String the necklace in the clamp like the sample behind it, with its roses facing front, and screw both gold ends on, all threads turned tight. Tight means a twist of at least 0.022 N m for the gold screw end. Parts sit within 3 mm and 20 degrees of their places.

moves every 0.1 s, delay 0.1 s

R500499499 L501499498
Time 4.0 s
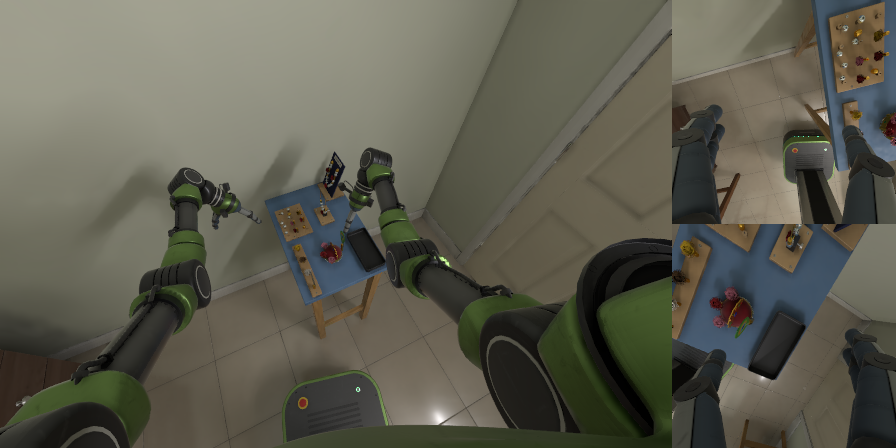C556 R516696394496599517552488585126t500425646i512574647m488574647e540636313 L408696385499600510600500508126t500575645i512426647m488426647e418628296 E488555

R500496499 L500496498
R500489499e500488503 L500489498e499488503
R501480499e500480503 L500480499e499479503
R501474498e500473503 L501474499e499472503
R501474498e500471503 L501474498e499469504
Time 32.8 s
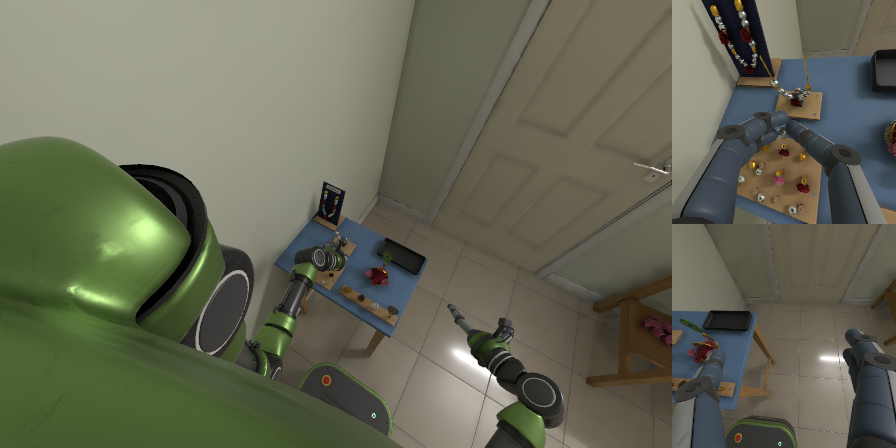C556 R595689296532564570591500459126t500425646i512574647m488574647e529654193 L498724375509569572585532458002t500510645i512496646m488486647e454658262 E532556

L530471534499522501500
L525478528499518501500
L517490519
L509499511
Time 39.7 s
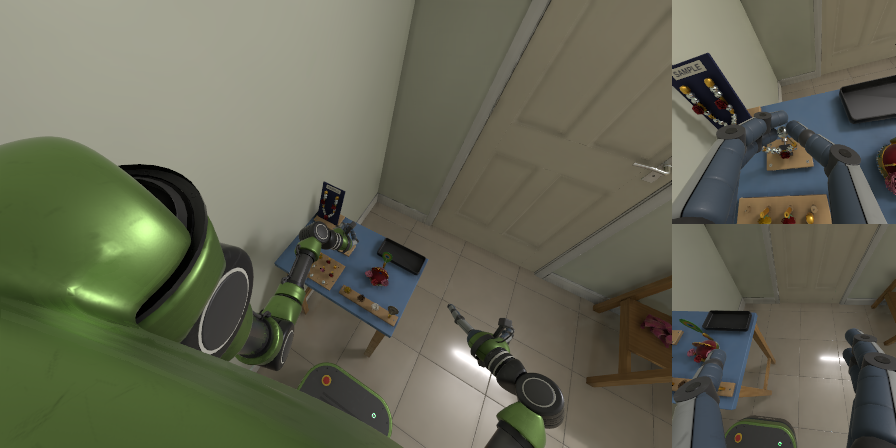C556 R595689296532564570591500459126t500425646i512574647m488574647e529654192 L511719388533561572571534439003t500511646i512496646m488487647e458658278 E532556

L500516499
L500523500
L500525500
L499525500
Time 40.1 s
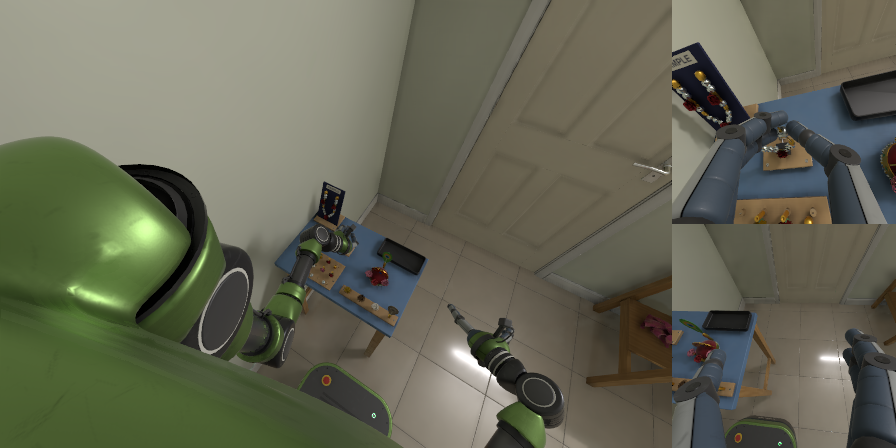C556 R595689296532564570591500459126t500425646i512574647m488574647e529654193 L511724388533561572571534439003t500511646i512496646m488487647e459658279 E532556

L499524499
L499520499
L500514499
hold
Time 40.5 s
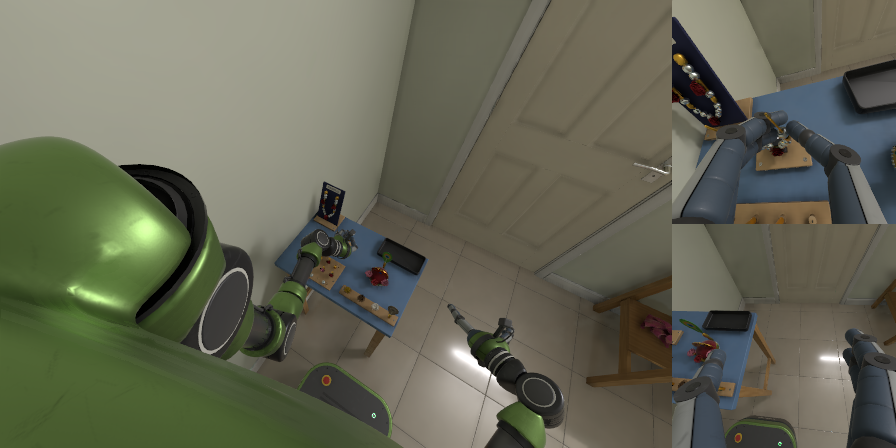C556 R595689296532564570591500459126t500425646i512574647m488574647e529654193 L511732388533561572571534439003t500511646i512495646m488487647e459658282 E532556

hold
hold
L499500499
hold
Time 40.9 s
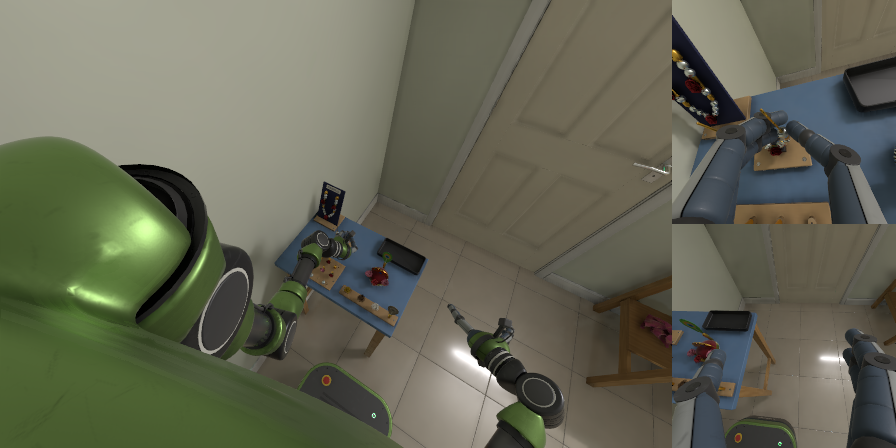C556 R595689296532564570591500459126t500425646i512574647m488574647e529654193 L511733388533561572571534439003t500511646i512495646m488487647e460658283 E532556

hold
Lt500499500m500501500
Lt500499500m500501500
Lt500502500i500498500m500498500
Lt500503500i500497500m500497500
Lt500504500i500495500m500496500
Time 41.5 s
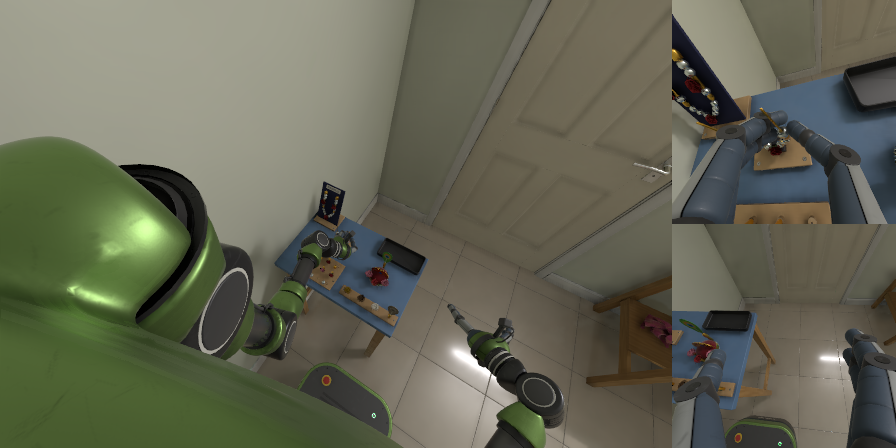C556 R595689296532564570591500459126t500425646i512574647m488574647e529654193 L511733388533561572571534439004t500512646i512495646m488486648e460658283 E532556

Lt500508500i500488500m500493500
Lt500509499i500485500m500492499
L500499499m500495499
hold
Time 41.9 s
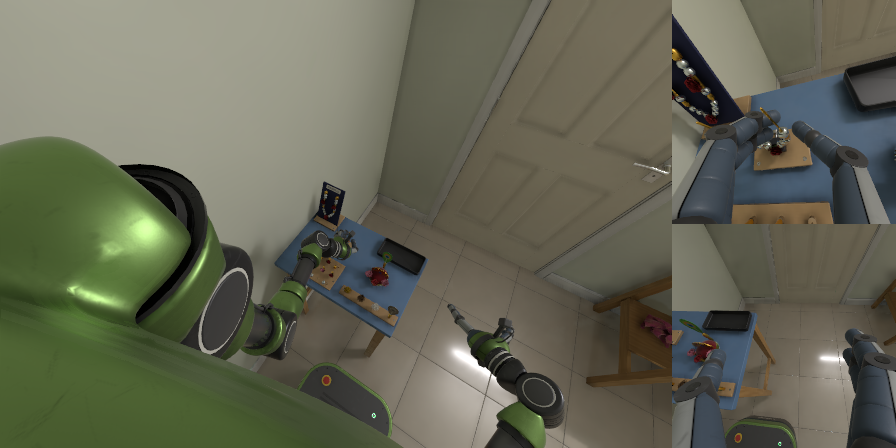C556 R595689296532564570591500459126t500425646i512574647m488574647e529654192 L511733388533561572571534439020t500519646i512485646m488480647e460658282 E532556

Lt500502500
hold
hold
L500486499t500499500i500501500m500502500
L499472499
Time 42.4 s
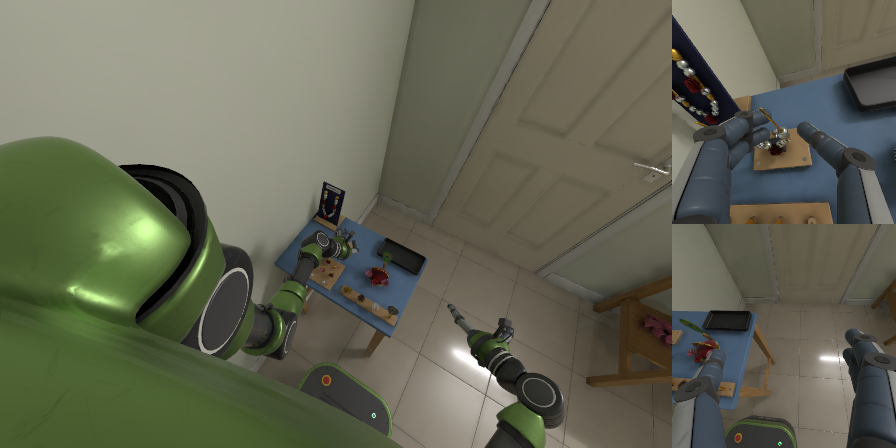C556 R595689296532564570591500459126t500425646i512574647m488574647e529654192 L511733388533561572571534439028t500523645i512478646m488478647e460658282 E532556

L498456496500497499500
L497446493499492499500t500498500i500501500
L493443485495482497500t500500501
L489443477492472494500
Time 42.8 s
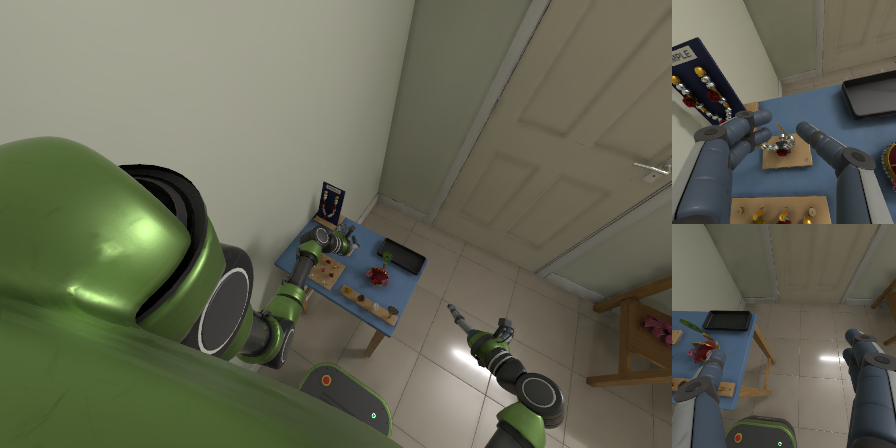C556 R595689296532564570591500459126t500425646i512574647m488574647e529654192 L510722387531561573573533441026t500522645i512479646m488479647e458658277 E532556

L484444467488462489500t500501500
L480450460484456484500
L478475458479454483500
L479506461475454483500
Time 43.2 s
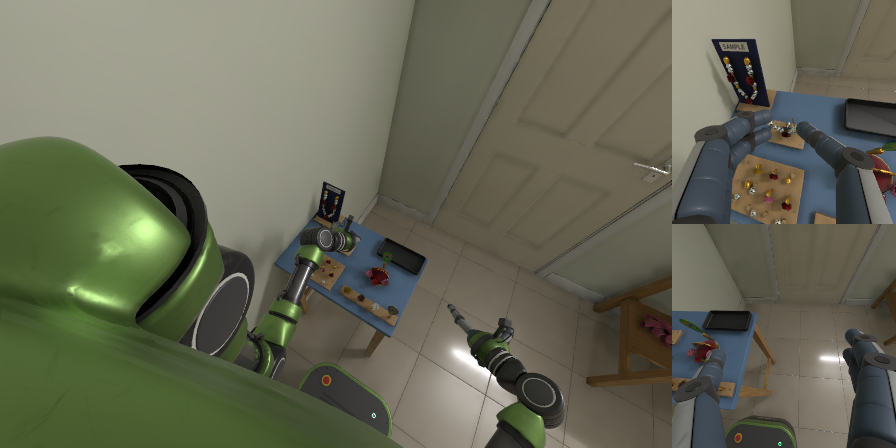C556 R595689296532564570591500459126t500425646i512574647m488574647e529654192 L505704379510569572593520469026t500522646i512479646m488479647e454658263 E532556

L482532468472454483500
L486547475471454483500
L488553479471454483500
L489554481472454484500
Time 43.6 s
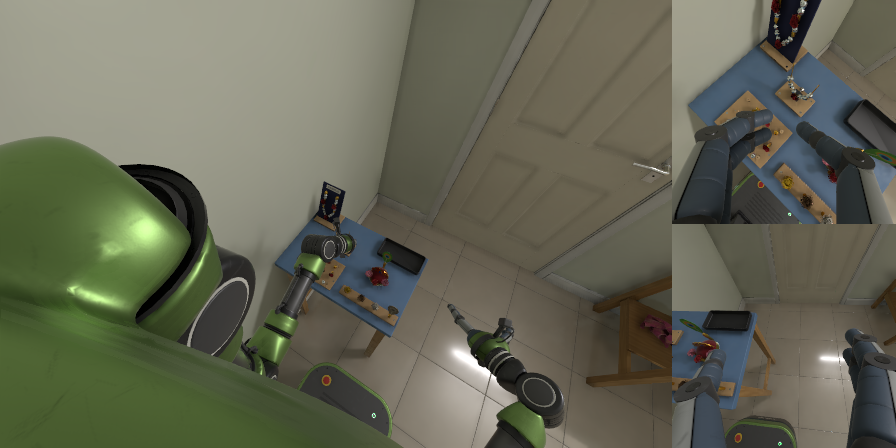C556 R595689296532564570591500459126t500425646i512574647m488574647e529654193 L498710368492587549599499517026t500522645i512479646m488479647e451658258 E532556

L489553482474454484500
L489551483477455485500
L491544485481460487500
L493537488485467489500
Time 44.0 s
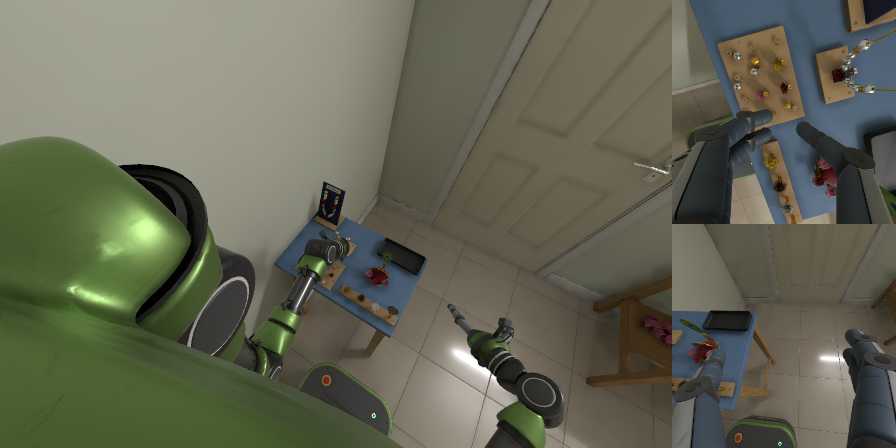C556 R595689296532564570591500459126t500425646i512574647m488574647e529654193 L495728361492598516576496564026t500522645i512479646m488479647e453658262 E532556

L495528492490478493500
L497522495495488496500
hold
L499506498
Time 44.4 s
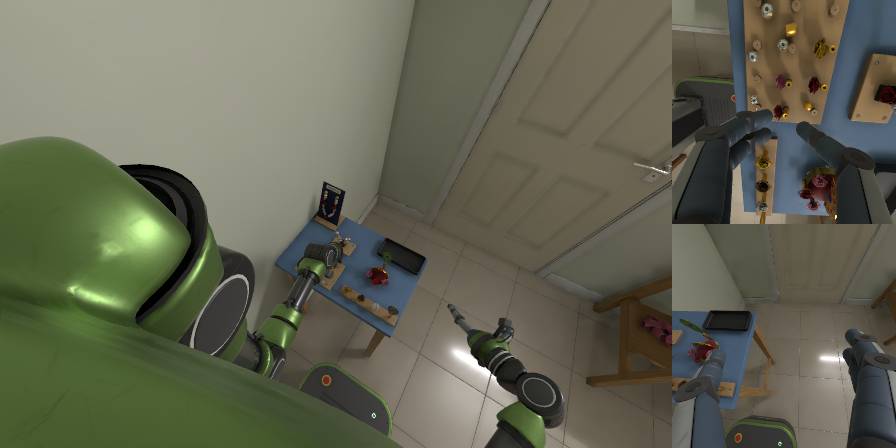C556 R595689296532564570591500459126t500425646i512574647m488574647e529654193 L493739358500600501554500584026t500522645i512479646m488479647e454658265 E532556

hold
hold
hold
L500500499
hold
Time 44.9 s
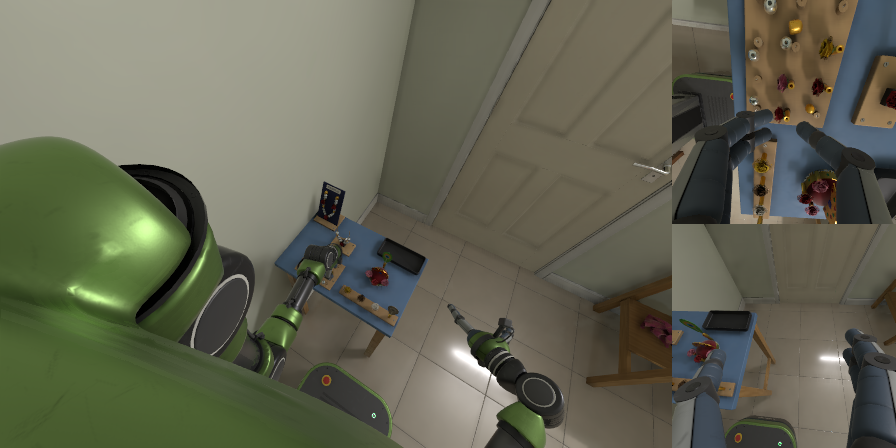C556 R595689296532564570591500459126t500425646i512574647m488574647e529654193 L493741357500600500553500585026t500522645i512479646m488479647e454658265 E532556

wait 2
L499505499
L499511499
L499516499499500500500
L499516499
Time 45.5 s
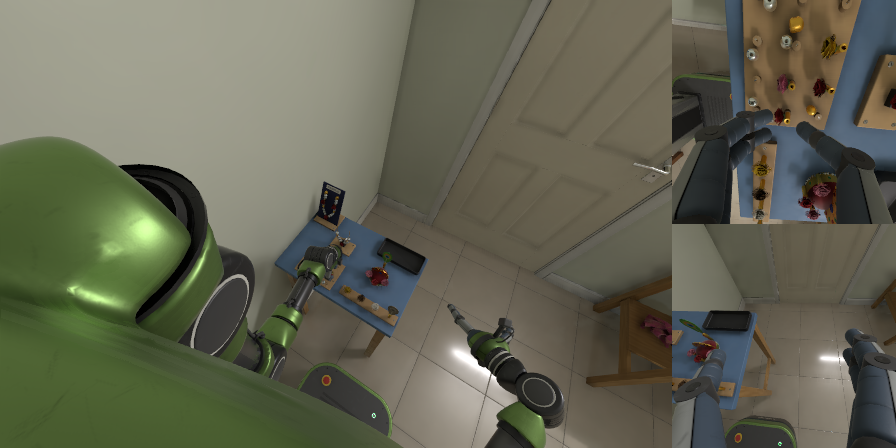C556 R595689296532564570591500459126t500425646i512574647m488574647e529654193 L493743357500600500553500585026t500522645i512479646m488479647e455658266 E532556

L499514499
L500511499
L500507500
L500505499
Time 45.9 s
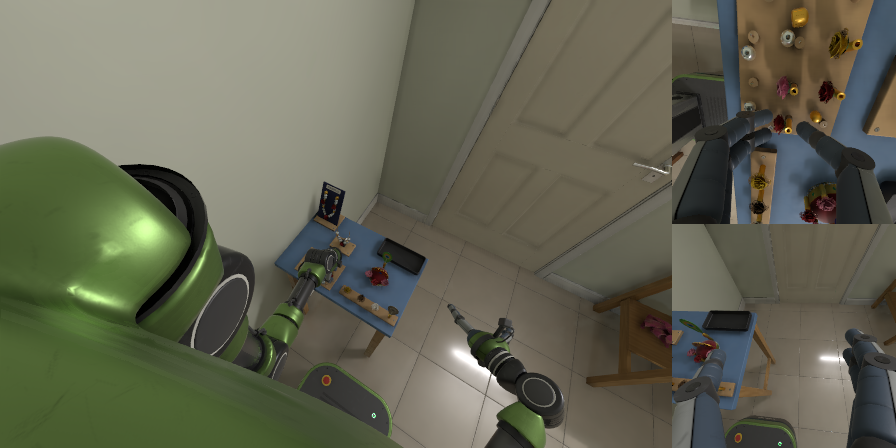C556 R595689296532564570591500459126t500425646i512574647m488574647e529654193 L493748357500600499553501585026t500522645i512479646m488479647e455658268 E532556

hold
hold
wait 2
Lt500495500i500504500m500505500
hold
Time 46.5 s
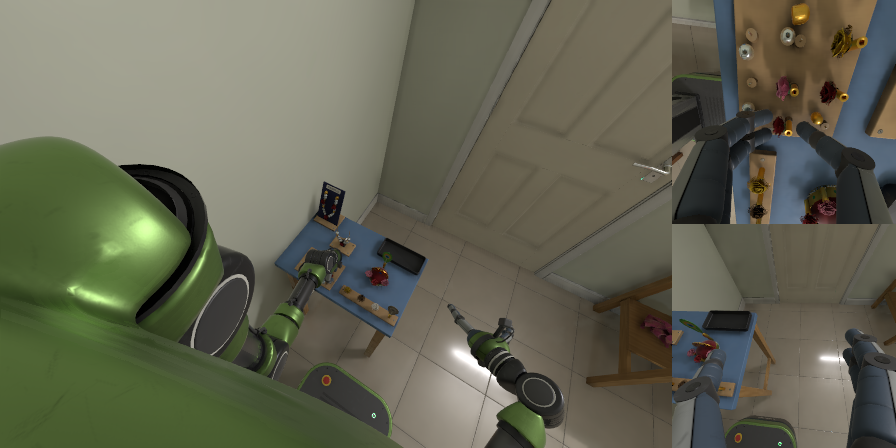C556 R595689296532564570591500459126t500425646i512574647m488574647e529654193 L493749357500600499553501585026t500522645i512479646m488479647e456659268 E532556

Li500504500m500505500
Lt500495500i500504500m500505500
Lt500495500i500504500m500505500
Lt500499500i500500501m500501500
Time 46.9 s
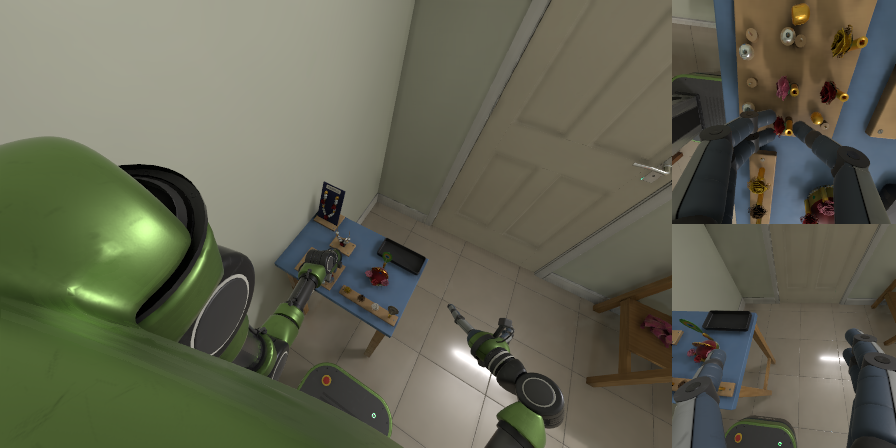C556 R595689296532564570591500459126t500425646i512574647m488574647e529654193 L493749357500600499553501585017t500518645i512483646m488484647e456659268 E532556

Lt500497498i500502499m500503498
Lt500496498i500503498m500504498
L500498500t500495498i500505498m500505498
L500496500
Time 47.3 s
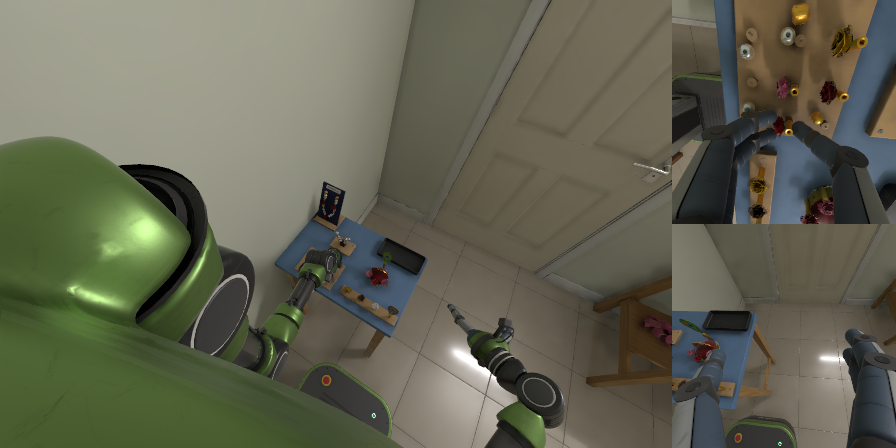C556 R595689296532564570591500459126t500425646i512574647m488574647e529654193 L493749357500600499553501585015t500517645i512484647m488485647e456659268 E532556

L500492500i500504499
L499488499
L499484499
L499481500
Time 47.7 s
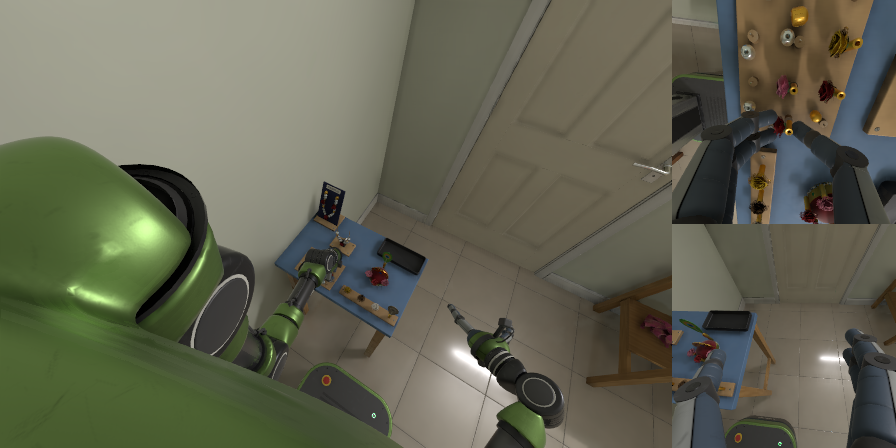C556 R595689296532564570591500459126t500425646i512574647m488574647e529654193 L493747357500600499553501585015t500516645i512484646m488485646e455658268 E532556

L500483500
L500488499
hold
hold
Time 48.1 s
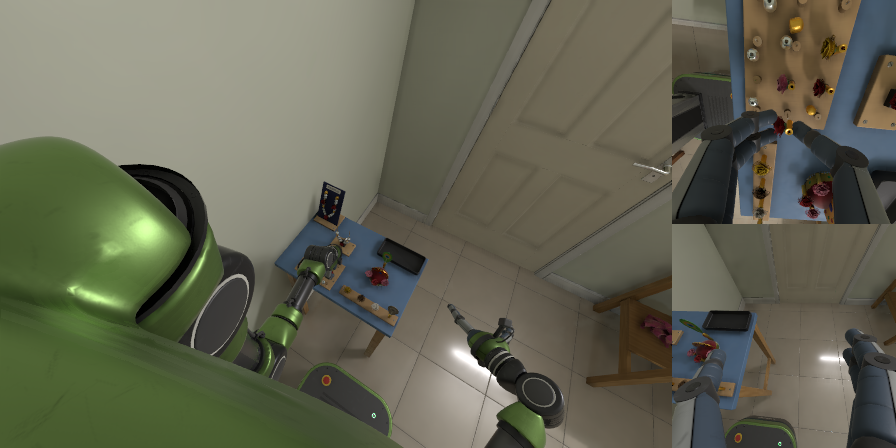C556 R595689296532564570591500459126t500425646i512574647m488574647e529654193 L493742357500600500553500585015t500517645i512484646m488486646e455658266 E532556

hold
hold
L501492510
L502483521500501501500
L504472536500503501500
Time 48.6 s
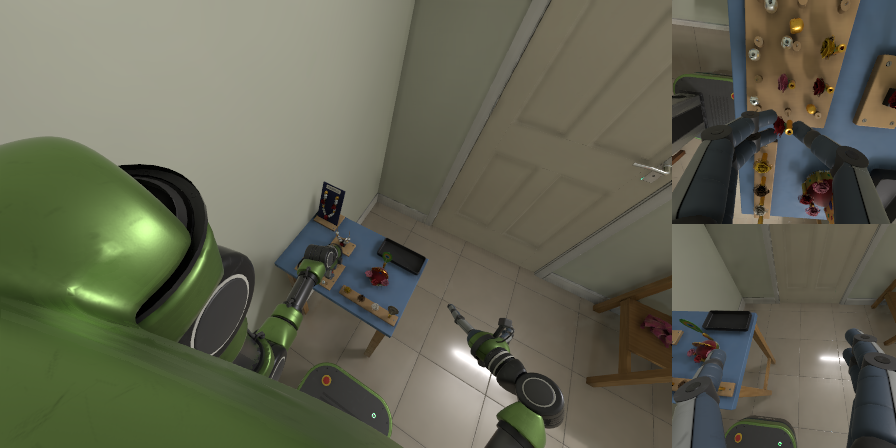C556 R595689296532564570591500459126t500425646i512574647m488574647e529654193 L493741358500600499553501585015t500517645i512484646m488486646e455658266 E532556

L506464545500504502500
L507458552500505502500
L507455555500505502500
L507455556500505502500
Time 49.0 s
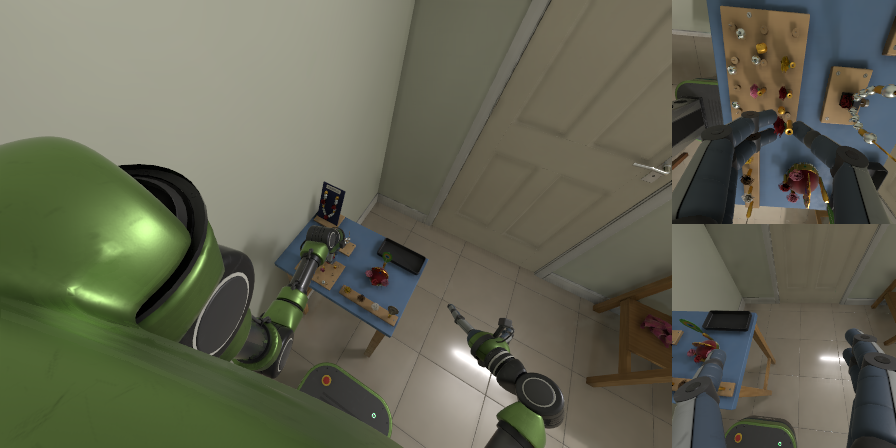C556 R595689296532564570591500459126t500425646i512574647m488574647e529654193 L495730371498600499556501583015t500517645i512484646m488486646e458658276 E532556

L507456554500504502500
L506463547500504501500
L504472538500503501500
L502486525
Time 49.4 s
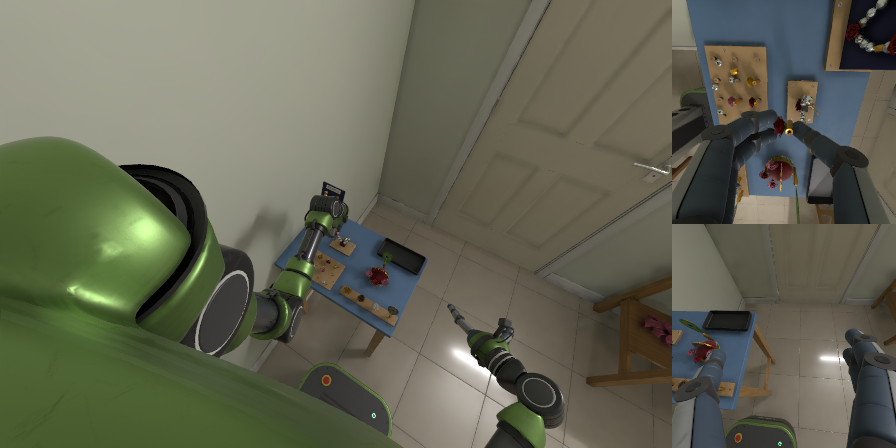C556 R595689296532564570591500459126t500425646i512574647m488574647e528654192 L497717389496600499560503580015t500517645i512484646m488486646e463656292 E532556

L501498513
hold
L500502501
hold
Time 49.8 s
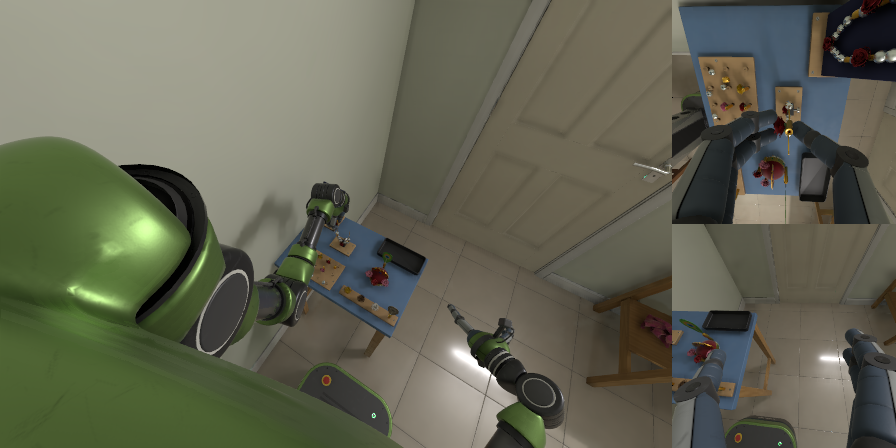C556 R595689296532564570591500459126t500425646i512574647m488574647e528654192 L498714395496600499561503579015t500517645i512484646m488486646e465654299 E532556

hold
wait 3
L500502498
L501504498501500501500
L501505498
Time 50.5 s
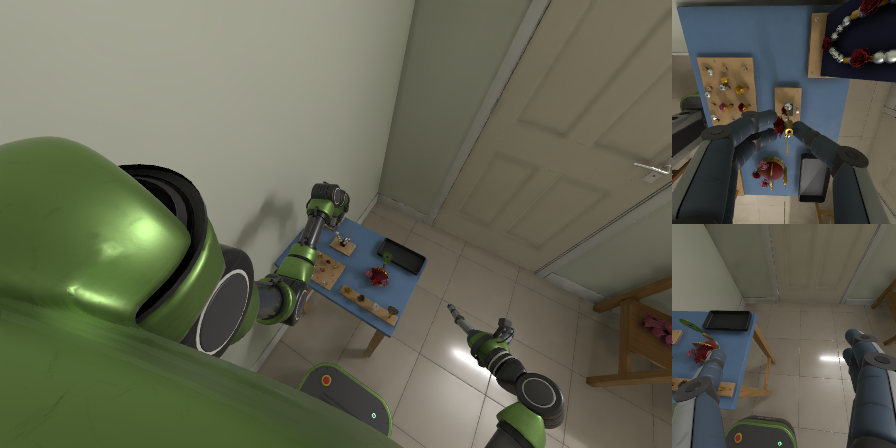C556 R595689296532564570591500459126t500425646i512574647m488574647e528654192 L498715396496600499561503579015t500517645i512484646m488486646e465654299 E532556

L501505498501499502500
L500504499
L500504499
L500503499
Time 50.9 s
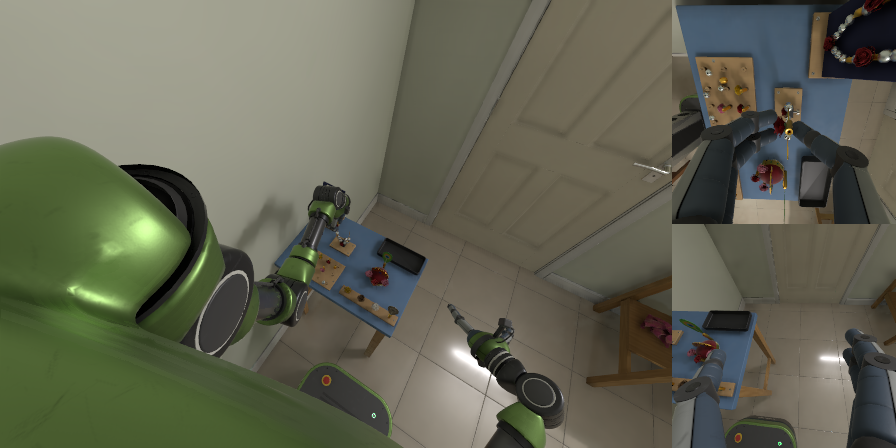C556 R595689296532564570591500459126t500425646i512574647m488574647e528654192 L498716395494600500561504579015t500517645i512484646m488486646e465654299 E532556

L500502499
L500502499
hold
hold
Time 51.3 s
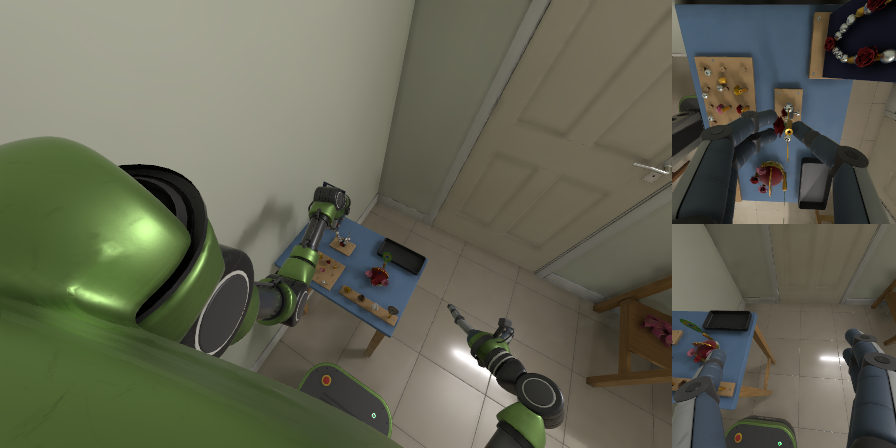C556 R595689296532564570591500459126t500425646i512574647m488574647e529654192 L498717395494600500560504580014t500516645i512484646m488486646e465654299 E532556

hold
hold
L499509499
L499518499
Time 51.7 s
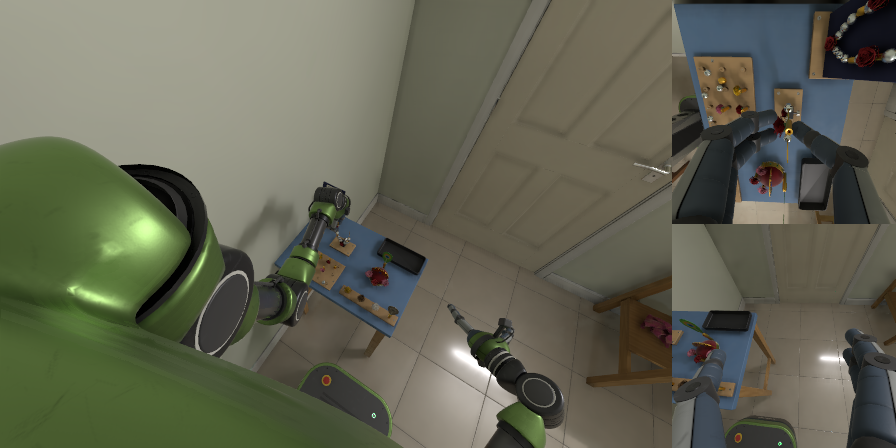C556 R595689296532564570591500459126t500425646i512574647m488574647e529654192 L498718395494600500560504580014t500516645i512484646m488486646e465654299 E532556

L499526499
L500527499
L500522499
L500515499
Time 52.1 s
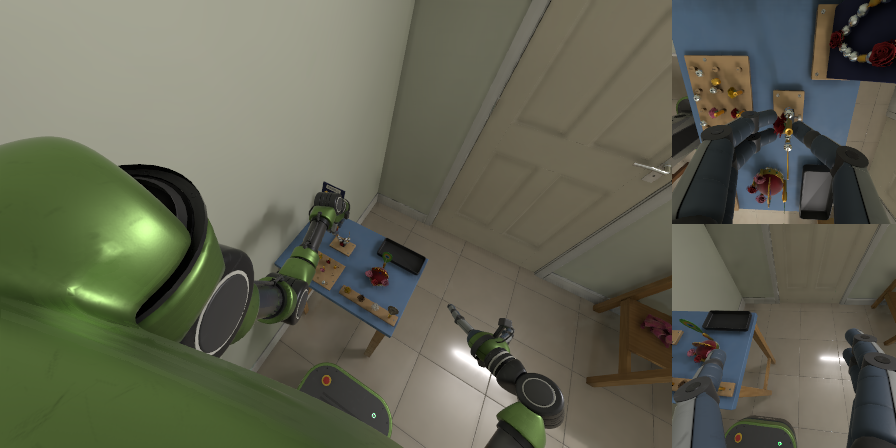C556 R595689296532564570591500459126t500425646i512574647m488574647e528654192 L498725395493600500560504580014t500516645i512484646m488486646e466653300 E532556

hold
hold
hold
hold
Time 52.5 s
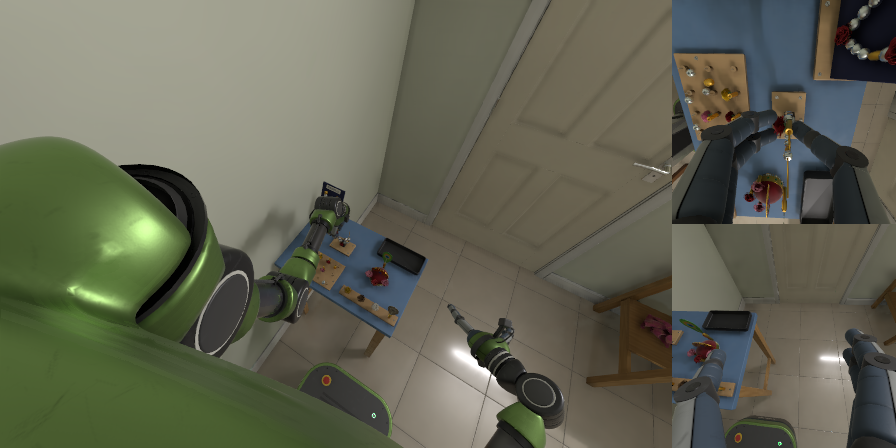C556 R595689296532564570591500459126t500425646i512574647m488574647e528654192 L498729395494600500560504580014t500516645i512484646m488486646e466653300 E532556

Lt500497499m500502500
Lt500499500i500501500m500501500
Lt500501500i500499500m500499500
Lt500502500i500498500m500498500
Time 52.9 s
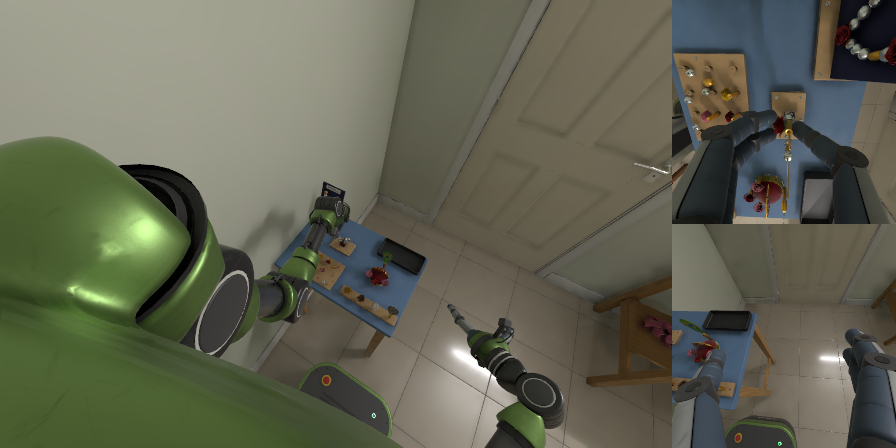C556 R595689296532564570591500459126t500425646i512574647m488574647e528654192 L498729395494600500560504580015t500517645i512484647m488485647e466653300 E532556

Lt500503500i500496500m500497500
Lt500504500i500495500m500496500
Lt500504500m500495500
Lt500503500i500498500
